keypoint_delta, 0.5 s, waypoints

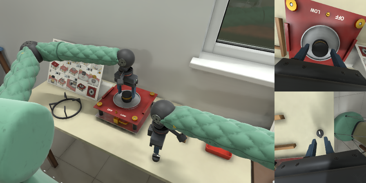R 96 641 422, 0 100 0, -36 0 -93, 26. L -47 595 717, 0 100 0, -89 0 46, 72. Base. Camera 731, 1 63 78, 100 -2 0

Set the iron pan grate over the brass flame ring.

R500500500 L425462509539501489459501511 B500500501
